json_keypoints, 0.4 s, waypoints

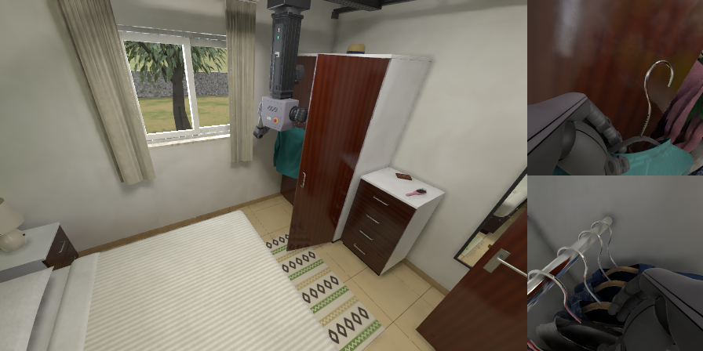R 776 -419 1536, 81 -5 -58, -15 -98 -13, 38, tips 15 20 124, 23 73 125, 5 73 125, -13 74 122, -34 74 109. L 460 171 1317, 8 -81 -59, -99 -10 0, 5, tips 16 -33 124, 21 -52 125, 5 -55 125, -12 -59 120, -30 -56 109. Base. Camera -1341 -1275 1979, 59 63 -50, 75 -66 5
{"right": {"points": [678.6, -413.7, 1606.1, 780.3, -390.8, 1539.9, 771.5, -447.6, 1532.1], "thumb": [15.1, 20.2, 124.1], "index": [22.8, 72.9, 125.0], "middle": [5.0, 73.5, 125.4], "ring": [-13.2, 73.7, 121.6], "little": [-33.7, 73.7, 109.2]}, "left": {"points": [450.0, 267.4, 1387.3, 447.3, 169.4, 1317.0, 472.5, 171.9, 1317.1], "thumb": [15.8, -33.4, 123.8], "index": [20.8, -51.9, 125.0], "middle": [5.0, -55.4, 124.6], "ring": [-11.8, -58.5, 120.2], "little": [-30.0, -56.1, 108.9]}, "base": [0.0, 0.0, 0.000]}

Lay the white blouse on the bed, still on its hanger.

{"right": {"points": [713.1, -420.1, 1575.0, 815.1, -397.1, 1509.3, 806.3, -454.1, 1501.5], "thumb": [14.8, 20.4, 123.8], "index": [22.9, 72.1, 124.8], "middle": [5.0, 73.6, 125.3], "ring": [-13.1, 73.8, 121.6], "little": [-33.4, 73.8, 109.1]}, "left": {"points": [450.3, 267.6, 1387.8, 450.1, 169.7, 1317.6, 470.0, 171.7, 1317.7], "thumb": [20.9, -68.3, 106.8], "index": [19.8, -33.6, 115.9], "middle": [5.0, -46.5, 119.9], "ring": [-11.7, -53.8, 118.7], "little": [-30.1, -55.8, 108.9]}}
